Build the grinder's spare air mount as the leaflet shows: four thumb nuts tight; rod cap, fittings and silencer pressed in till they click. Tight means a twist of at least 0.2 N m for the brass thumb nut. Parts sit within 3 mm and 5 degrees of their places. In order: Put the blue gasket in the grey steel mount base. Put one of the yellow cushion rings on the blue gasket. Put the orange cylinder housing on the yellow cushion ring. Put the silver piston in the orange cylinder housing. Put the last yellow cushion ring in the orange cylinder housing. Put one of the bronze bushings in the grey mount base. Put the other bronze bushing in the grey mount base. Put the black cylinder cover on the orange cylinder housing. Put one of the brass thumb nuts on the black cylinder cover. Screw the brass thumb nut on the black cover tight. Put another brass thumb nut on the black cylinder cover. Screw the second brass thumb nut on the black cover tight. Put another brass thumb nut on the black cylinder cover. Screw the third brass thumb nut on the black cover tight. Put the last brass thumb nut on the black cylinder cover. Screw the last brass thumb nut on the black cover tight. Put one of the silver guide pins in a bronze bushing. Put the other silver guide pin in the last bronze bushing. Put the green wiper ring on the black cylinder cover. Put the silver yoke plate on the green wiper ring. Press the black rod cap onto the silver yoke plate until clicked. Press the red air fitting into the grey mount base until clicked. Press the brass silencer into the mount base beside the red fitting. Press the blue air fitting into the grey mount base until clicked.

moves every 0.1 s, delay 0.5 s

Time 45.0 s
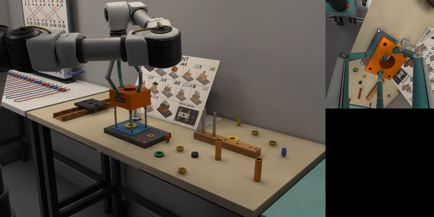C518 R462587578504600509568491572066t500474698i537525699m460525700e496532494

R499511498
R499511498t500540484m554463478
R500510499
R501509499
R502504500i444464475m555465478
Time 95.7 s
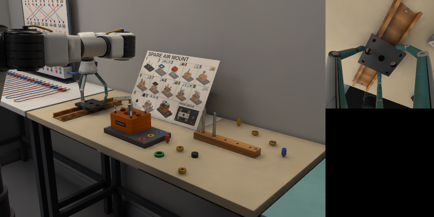C518 R413621657500600500572500431110t500442699i556530700m445531700e460543581

R535466448
R536471446e538488451
R537473445e536489448
R537475445t500516499i466488497m536488497e534491445
R537476444e531494443
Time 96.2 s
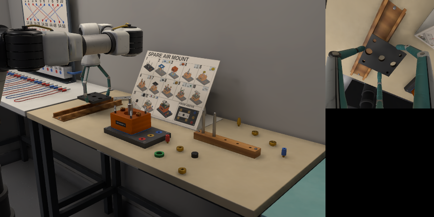C518 R421608647500600501572501431110t500443699i555531700m445531700e472536571

R537477444e528495441
R538477444e524494440
R538477445
R538477444t500515499i464489497m536488497
R537479444
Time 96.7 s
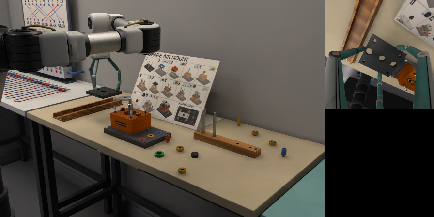C518 R436597626500600501572501431110t500444699i555532700m445532699e487532550

R537481444
R537487445t500513499m536488497
R535494448
R525501461
R514506478
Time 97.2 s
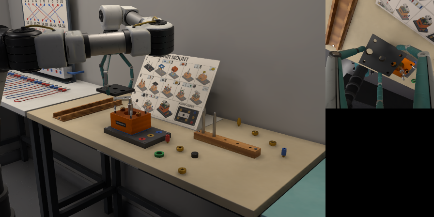C518 R451589604500600501572501431110t500444699i555533700m445533699e495531525

R504506491t500512500i464489497m536489497
R500505498
R499502499
hold
R498499499
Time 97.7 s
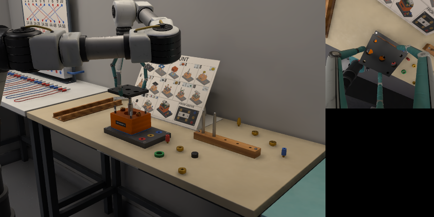C518 R465587585500600501572501431110t500445699i555533699m445533699e497532503

Rt500511500i464490497m537490497
hold
hold
R497498501499500500500
R496499502
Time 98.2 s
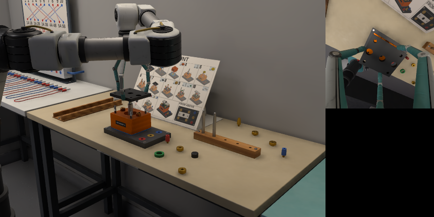C518 R466589584500600500572500431110t500445699i555533699m445533699e497533502

R496504502t500510500i463491497m537490497
R497510501
R498515500
R499517499
R499516499
R498515499
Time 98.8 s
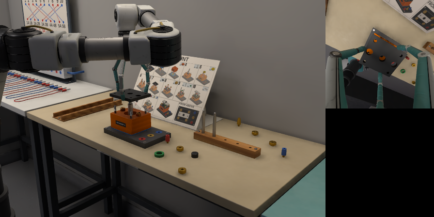C518 R465590584500600500572500431111t500445699i555534699m445534699e497533504

R498513499
R498512499
R499513499
R499513499
R498511499
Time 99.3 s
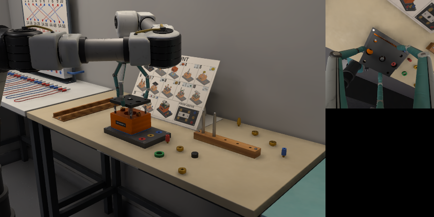C518 R465597585500600499572500431111t500445700i555534699m445534699e497534503

R498507499
R498504499
R498501500
R499500500
R500500499
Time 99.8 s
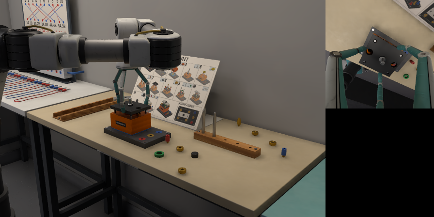C518 R465603585500600499572500431111t500445700i555534699m445534699e497535502

R500501499
R499502499
R498503499
R498503499
hold
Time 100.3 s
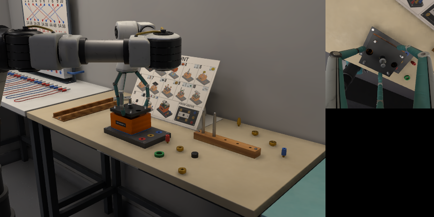C518 R465605585500600500572500431111t500445700i555534699m445534699e497536502

R498500499
hold
hold
Rt500507500i473490499m527490499
Rt500502500i490497500m510497500
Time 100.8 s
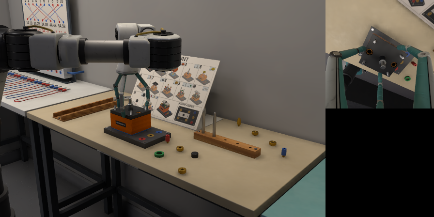C518 R465606585500600500572500431111t500445700i555534699m445534699e497536502

Rt500499500i500501500m499500500
Rt500499500i501501500m499501500
R499499499t500498500i501501500m499501500
Rt500498500i501501500m499501500
Rt500493500i504503500m495503500
Rt500485500i510505500m491505500
Rt500485500i510504500m490504500
Ri505501500m495501500
R498499500i499499500m500499500
Rt500499500i497498500m502498500
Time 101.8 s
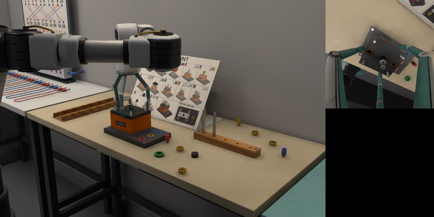C518 R465607584500600499572500431120t500440700i559536699m441536699e497536502

R499495499
R500477495
R502457489t500502500i497498500m502499500
R507450475t500508500i493496500m507496500
R512455461t500511500i489494500m511494500
R517474447t500511500i489494500m511494500
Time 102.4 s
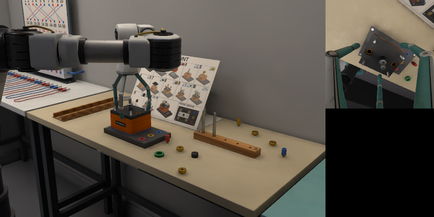C518 R465606584500600499572500431139t500425700i566538699m434538699e497536502

R521492439t500512500i489493500m511494500
R526507438t500512500i489493500m511494500
R532515440t500512500i489494500m511494500e477508425
R539520446t500512500i489494500m511494500e475510433
R546521452t500512500i489494500m510494500
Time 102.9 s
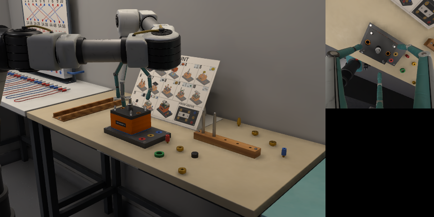C518 R469592574500600500572500431114t500436700i555532699m445532699e496534491

R553521461t500512500i490494500m510494500
R559522468t500512500i490494500m510494500
R562524475t500512500i490494500m510494500
R561528479t500505500i491495500m510494500e493502488
R553538483t500506500i496498500m504498500e496503493
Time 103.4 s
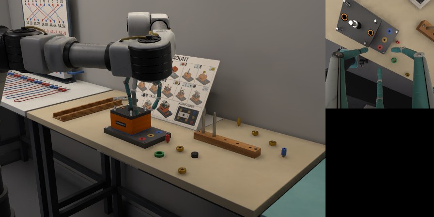C518 R483597552500600500572500431074t500457700i537522699m462522699e488536464

R543545487t500502500e499503498
R527538491t500508498i493496498m507496498
R514525495t500501500i499499500m502499500
R504512497501499499500t500506499i494496499m506496499
Rt500498501i503501501m498501501
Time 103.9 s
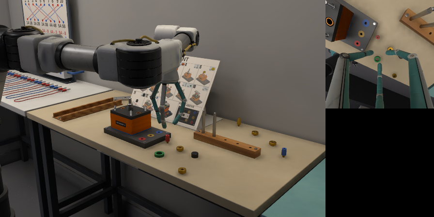C518 R506608542499600499572500431042t500471700i523513699m476514699e483537456

R499500499
hold
hold
hold
hold
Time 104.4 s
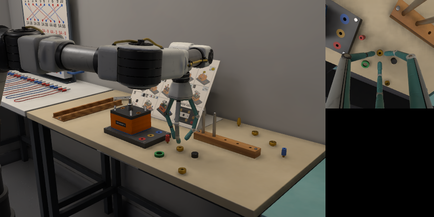C518 R513619540500600500573500432031t500478699i519511698m481511699e483537456

R498513500
R498526501500501500500
R499528501
R499519500t500503500i498499500m502499500
R499509500t500509500i493497500m507496500
R498503499t500512500i490495500m510494500
Rt500505500i490495500m509495500
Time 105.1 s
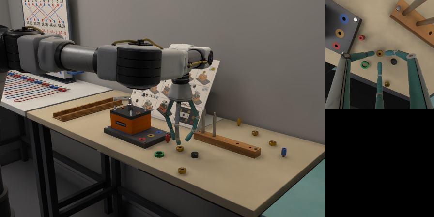C518 R513622540500600500573500432037t500475700i522512699m478512699e483537456

Ri496498500m500501500
Rt500508497i492495497m509495496
Rt500517494i483490492m519489492
hold
Rt500514495i483491493m519488492
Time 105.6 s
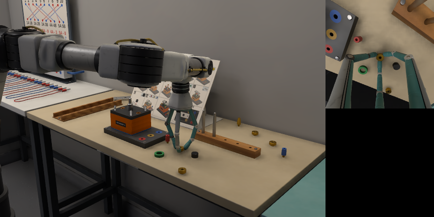C518 R513627540500600500572500431021t500484700i515509700m485509700e484536457

hold
hold
R499495499
R498488501500498500500
R497470507500492500500e501502501
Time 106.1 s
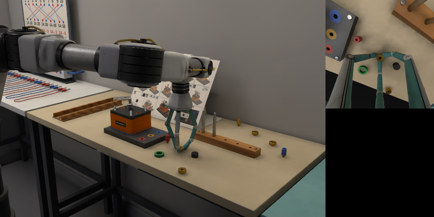C518 R513627540500600500572500431018t500486699i514508699m486509699e484536457

R494453516500484500500e504502507
R490446530500477499500e511500521
R486449543500474500500e517499533
R483458555500474500500e522498546
R481467562500475500500t500513496i483492493m519487492e523498554
R476473564500475500500
R470476564500475500500
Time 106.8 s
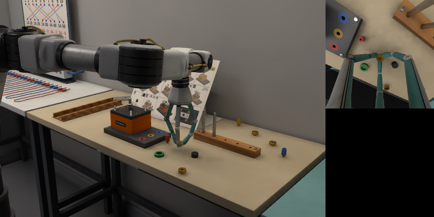C518 R513618543500600500579500439018t500486699i513508699m486509699e485537459

R463478561500475500500
R456478557500475499500
R449478550500476499500
R443479544500476500500
R439480538501476500500
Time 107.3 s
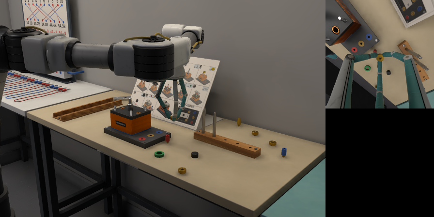C518 R506604565500600500595500470018t500486699i513508699m485508699e493536479

R436483533501476500500
R435490530501474500500e500494542
R439499527500474501500e498494542
R456506519500480501500
R474509510
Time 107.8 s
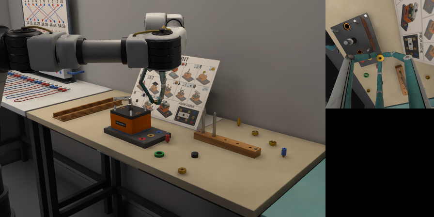C518 R488596586500600500600500503018t500486699i513508699m485508699e497534500

R489508503m520489492
R496506500
hold
R499502500
R499500499
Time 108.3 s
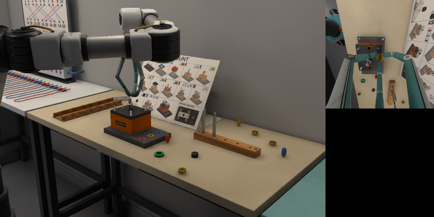C518 R466594598500600500594500534018t500486699i513508699m485508699e497532515

hold
hold
hold
R498501499499500499500
R498504499t499512496i482492493m520488491
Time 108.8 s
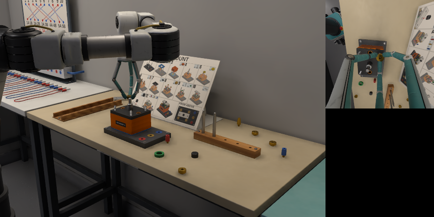C518 R464597598499600500593500537018t500486699i513508699m485509699e497532515

R498507499499500498500
R498509500
R498510499
R498511499
R498508499t499513496m521488491
Rt499513496i481492493m522487491
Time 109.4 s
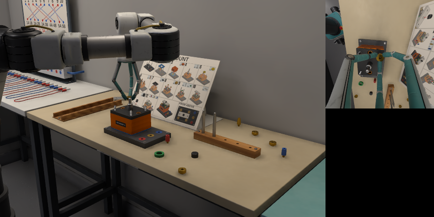C518 R465598598500600500593500536018t500486699i513508699m485508699e497533516

Rt499514495i480491492
Rt499515495i479490491m524486490
Rt499515495m525486489
Rt499516495i478490491
R499499500500503500500t499516494i477489490m526485488
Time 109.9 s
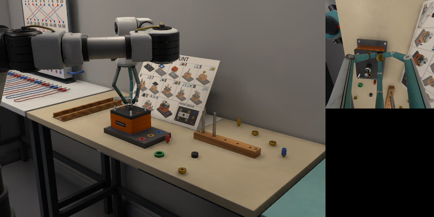C518 R464602598501600499593499536018t500486699i513508699m485508699e497534516

R499499500500523500500t499517494
R499499501500545500500t499517494i476489490m527485488
R500498501500563500500t499517494
R500499501500571500500t499517494i475489489m527484488
R501499501500574500500t499518494e500499499
R501499500500575500500
R501498500500576500500
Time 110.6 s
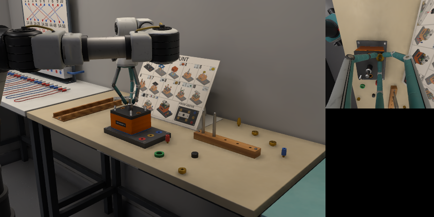C518 R464602598501600499598499518018t500487699i513508699m486509699e497534516

R501499499500576500500
R501499499500576499500
R501499498500576499500e500499496
R500499498500576499500
R500499498500576500500
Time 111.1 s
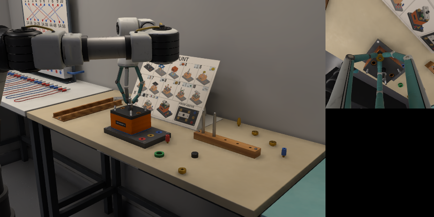C518 R465602598499600499569499428018t500487699i513508698m485508699e497534516

R500499497500576500500t499517494
R500499497500576500500
R499499497500576500500e501499493
R499499497500576500500
R498498497500576500500
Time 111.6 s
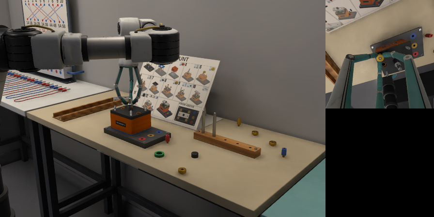C518 R465602598499600500473499404018t500487699i513508698m485509699e497534515

R498498497500576500500
R497499498500576500500
R497499498500576500500t499517494i476489490m528484487
R497499498499576500500t499517494e500498500
R497499499499572500500t499513496i482492493m521488491
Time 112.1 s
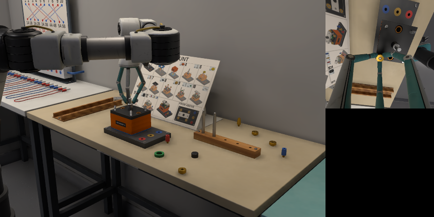C518 R466602598499600501404499474018t500487699i512508698m485509699e497534513

R497498500499551500500t500504499i494497498m507496498
R498497502499524500500t500499500i501500500m499500500
R499497502499488501500t500499500i501501500m499500500
R499496501500459501500t500499500i501501500m498500500
R499496500500440500500t500499500i501502500m498501500
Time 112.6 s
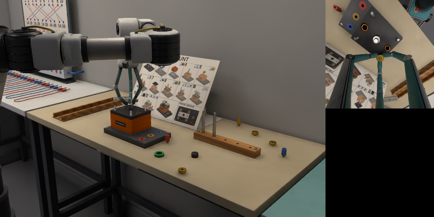C518 R465602597500600501427499569018t500487699i513508699m485509699e497534513

R499496500500431500500t500498499i502502500m497502500
R498497500500428500500t500498499m499501500e500498500
R498497500500427500500t500497500i501500500
R499497499500426500500t500497501i501500500
R499498499500426500500i502500500
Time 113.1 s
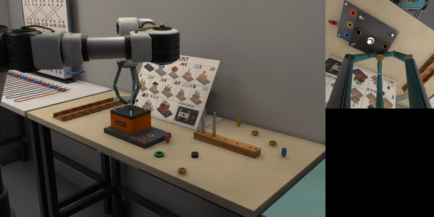C518 R465602598500600500420499559024t500483699i515510699m483510699e497534514

R499498499500426500500
R499499500501426500500t500499500m499500500
R498499500501426500500e500499498
R498499499501426500500
R498498499500426500500
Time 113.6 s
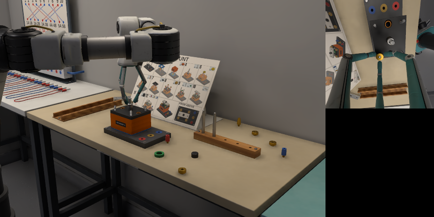C518 R465601598499600500406499465029t500479699i518511699m482511699e497534515

R499498499500426500500
R499499499500426500500
R499499499500426500500
R498499499500426500500e500499499
R498498500500426500500
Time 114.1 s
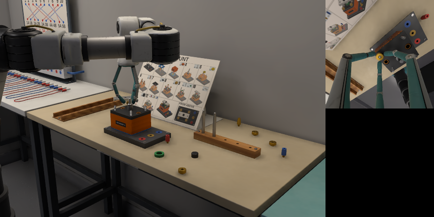C518 R465601598500600500479500402031t500478699i519511699m481511700e497534515

R499498500501427500500
R499499500501427500500
R499500499500427500500
R499500499500426500500m500501500
R499501499500426500500e500499498
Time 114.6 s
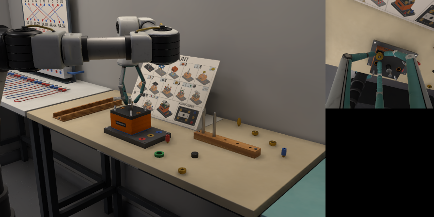C518 R465601598500600499572499430031t500478699i519511699m481511700e497534515

R499501499500426500500
R499501499500426500500
R498501499500429500500t500502500i499499500m502499500
R498501499500446500500t500508500i494496500m507496500
R499500500500467500500t500501500i499499500m502499500
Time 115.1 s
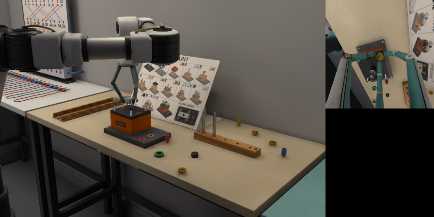C518 R465601598500600500597500523031t500478699i519511699m481511699e497534515

R499499500500484500500t500508498i490494497m510494497
Rt500514495i482489493m519489492
Rt500520493i475486490m525486489
hold
Ri478486490
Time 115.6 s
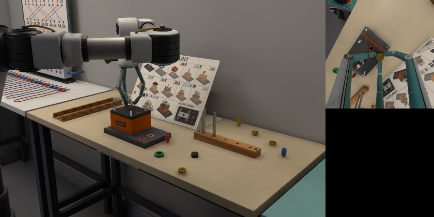C518 R465602598500600500548500588023t500483699i516509699m485509700e497534515

Ri478485490
R498498499500504500500
R498498499500523500500
R498498499500544500500
R498498499500561500500m522485490e500498499
R498498499500570500500
R498498499500573500500
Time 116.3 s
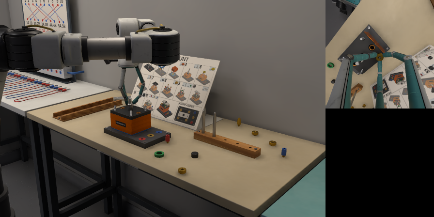C518 R465602598500600500543500590018t500485698i513509698m487508699e497535515

R498498499500575499500
R498498499500575499500
R498498500500575499500e501499497
R499498500500575500500
R499498500500575500500
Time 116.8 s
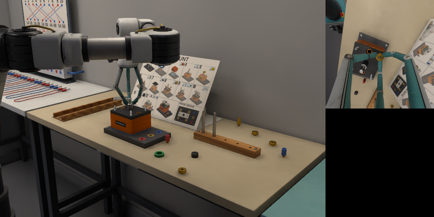C518 R465602598500600500589500545018t500485698i513508698m488508699e497534515

R499498500500575500500m521484490
R499498500500575500500
R499498500500575499500e501498496
R499498499500575499500
R499498499500575499500
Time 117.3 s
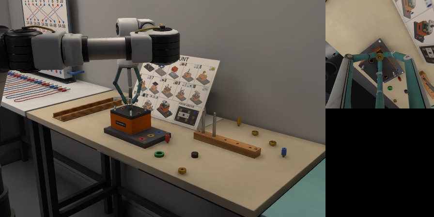C518 R465602598500600500585500447018t500485698i513508698m488508699e497534515

R499498500500575500500
R499499499500575500500
R499498499500575500500
R499498499500575500500e500498497
R499498499500575500500
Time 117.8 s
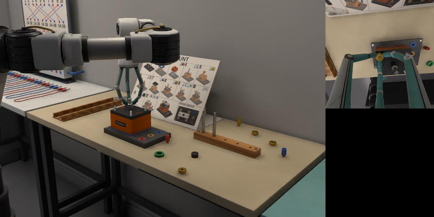C518 R465602598500600500500500400018t500484698i513508698m487508699e497534515

R499498499500575500500
R499499499500575500500
R499499499500575500500
R499498499500575500500i479484490
R499498499499575500500e500498500
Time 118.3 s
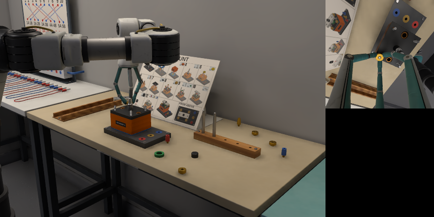C518 R465603598499600500415499448018t500484698i513508698m487508699e497534515

R499498499499571500500t500514495i484488493m516488493
R499498499500550500500t500505499i494496498m506496498
R499497498500523500500t500499500i500501500m499500500
R499497498500487500500t500499500i501501500m499500500
R498496499500459500500t500498500i501501500m498500500
